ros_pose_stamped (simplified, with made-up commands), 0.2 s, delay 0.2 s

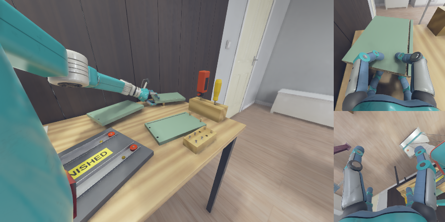R 306 -456 530, 0 0 -100, 0 100 0, 126, tips 0 -73 123, 72 0 123, 0 72 123, -72 0 123. L 583 625 34, 85 -22 -49, 15 -77 62, 37, tips 0 25 122, 24 0 121, 0 -25 122, -25 0 121. Base. Head 46 26. Camera 141 66 290, 63 65 -43, 72 -70 0
right_pose: {position: {x: 0.3058, y: -0.4559, z: 0.5295}, orientation: {x: 0.000, y: -1.000, z: 0.000, w: 0.000}}
right_gripper: {position: 0.1261}
right_thumb: {thumb_x: 0.0000, thumb_y: -0.0726, thumb_z: 0.1232}
right_index: {index_x: 0.0724, index_y: 0.0000, index_z: 0.1233}
right_middle: {middle_x: 0.0000, middle_y: 0.0724, middle_z: 0.1233}
right_ring: {ring_x: -0.0724, ring_y: 0.0000, ring_z: 0.1233}
left_pose: {position: {x: 0.5835, y: 0.6248, z: 0.0342}, orientation: {x: 0.832, y: 0.224, z: 0.440, w: 0.252}}
left_gripper: {position: 0.0369}
left_thumb: {thumb_x: 0.0000, thumb_y: 0.0252, thumb_z: 0.1217}
left_index: {index_x: 0.0242, index_y: 0.0000, index_z: 0.1210}
left_middle: {middle_x: 0.0000, middle_y: -0.0251, middle_z: 0.1217}
left_ring: {ring_x: -0.0254, ring_y: 0.0000, ring_z: 0.1211}
base: {forward: 0.0000, left: 0.0000, turn_left: 0.000}
head: {pan: 0.799, tilt: 0.448}

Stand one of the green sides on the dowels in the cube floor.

right_pose: {position: {x: 0.3059, y: -0.4560, z: 0.5295}, orientation: {x: 0.000, y: -1.000, z: 0.000, w: 0.000}}
right_index: {index_x: 0.0723, index_y: 0.0000, index_z: 0.1233}
right_ring: {ring_x: -0.0723, ring_y: 0.0000, ring_z: 0.1233}
left_pose: {position: {x: 0.5855, y: 0.6238, z: 0.0351}, orientation: {x: 0.830, y: 0.221, z: 0.443, w: 0.256}}
left_gripper: {position: 0.0509}
left_thumb: {thumb_x: 0.0000, thumb_y: 0.0318, thumb_z: 0.1233}
left_index: {index_x: 0.0331, index_y: 0.0000, index_z: 0.1230}
left_middle: {middle_x: 0.0000, middle_y: -0.0330, middle_z: 0.1237}
left_ring: {ring_x: -0.0333, ring_y: 0.0000, ring_z: 0.1234}
base: {forward: -0.0002, left: 0.0000, turn_left: 0.000}
head: {pan: 0.797, tilt: 0.448}
